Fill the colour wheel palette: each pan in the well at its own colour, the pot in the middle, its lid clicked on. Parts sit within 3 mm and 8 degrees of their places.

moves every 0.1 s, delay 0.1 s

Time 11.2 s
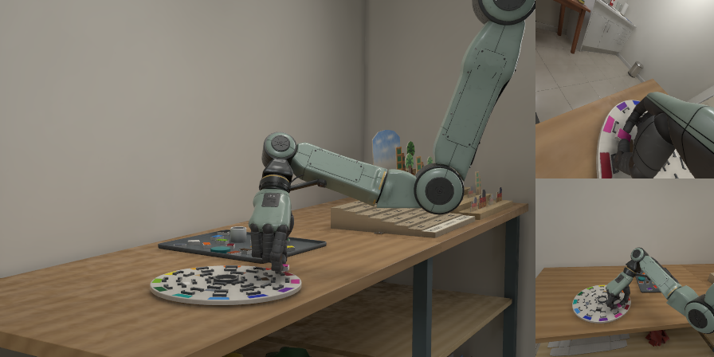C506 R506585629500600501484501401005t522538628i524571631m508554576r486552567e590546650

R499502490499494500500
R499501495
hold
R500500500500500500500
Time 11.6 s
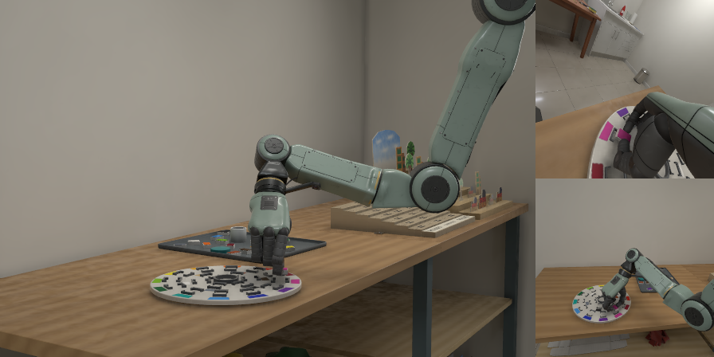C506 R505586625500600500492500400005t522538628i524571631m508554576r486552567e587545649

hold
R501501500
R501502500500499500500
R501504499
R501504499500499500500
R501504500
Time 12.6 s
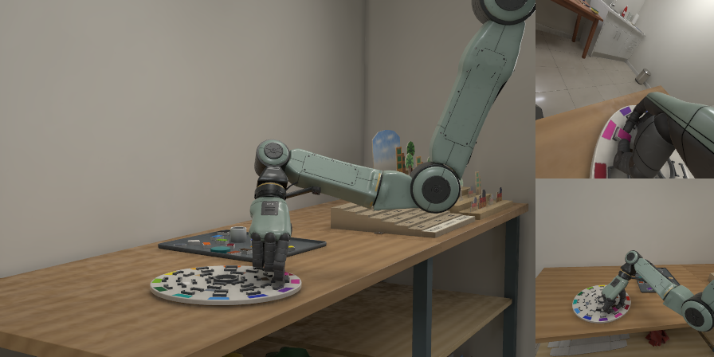C506 R506589625500600500494500400005t522538628i524571631m508554576r486552567e587545648

Rt501504499i501495497
Rt500501500i500498499
Rt500499500i500501500
hold
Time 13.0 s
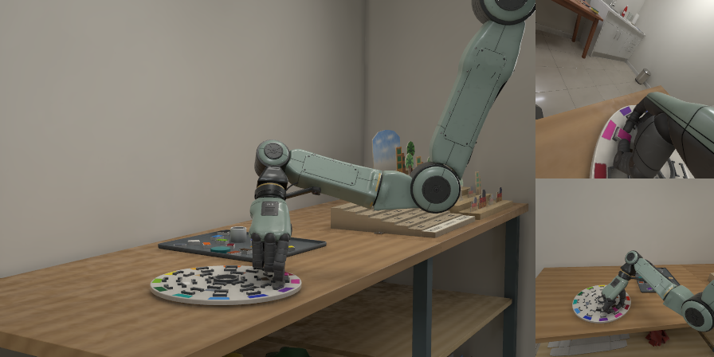C506 R506589625500600500494500400006t522538628i524572631m508554576r486552567e587545648

Rt500499500i500501500
Rt500499500i500501500
Rt500498500i500502500
R500499500t500498500
R500497500t500499500m500500501r500500501
R500493500t500501501i499502500m500499506r500498505
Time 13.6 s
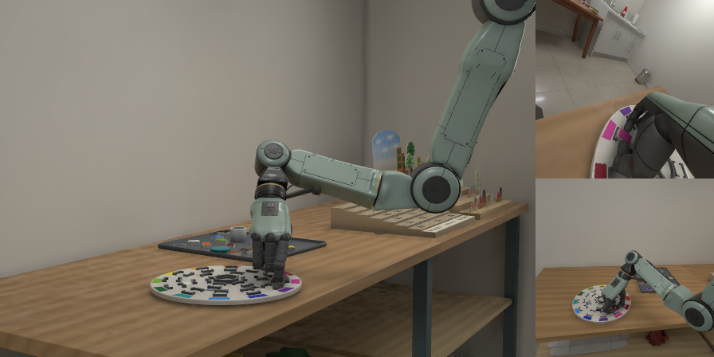C506 R506589625500600500494500400010t522535628i524575631m508554576r486552567e587545648

R499490502i499501500m500499507r500496508
R496489509500503500500m500500507r500497508
R493491518500506500500t500501500m500500507r500499507
R489494528500510500500m500499506r500500505
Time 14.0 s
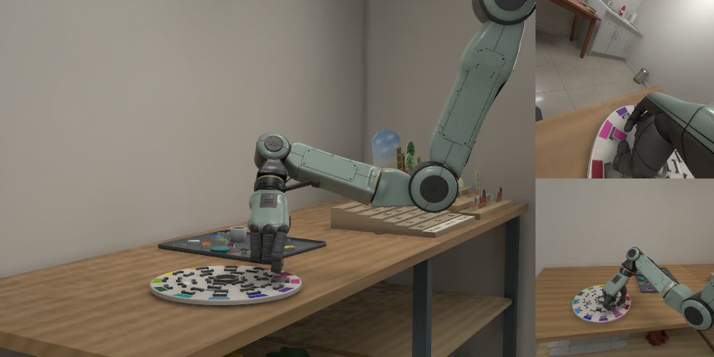C506 R504584629500600500489500401009t522536629i523576631m508553584r486549576e586545650

R485496536500513500500
R482497542500515500500m500500502
R481498546500516500500m500500502
R481499548501516500500
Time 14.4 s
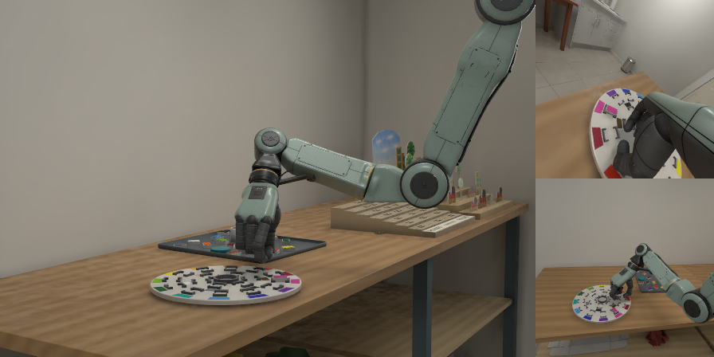C506 R498583644500600499470499404008t522537629i523576631m508552588r486549579e584544654

R481499548501516500500
R481500547501517500500
R481500547501517501500
R481501548501516501500
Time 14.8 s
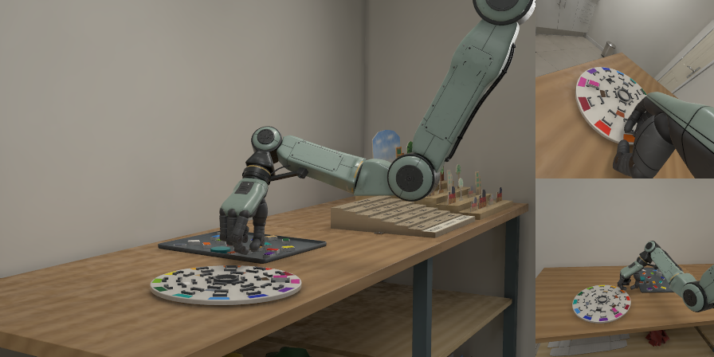C506 R489583665501600500447500415008t522537629i523576631m508552590r486549579e579541662

R480501548501516500500
R480501548501517500500
R480501548501517501500
R480502547501517501500
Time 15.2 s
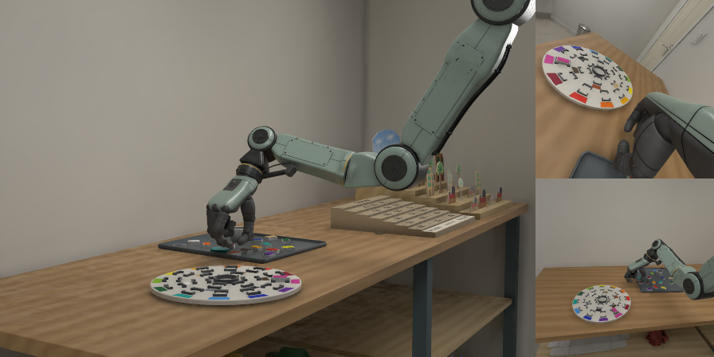C506 R480583687501600499427500431008t522537629i523576631m508552590r486549579e574536670

R480502547501517501500
R480502547501516501500
R481503547501516501500
R481503546501516500500
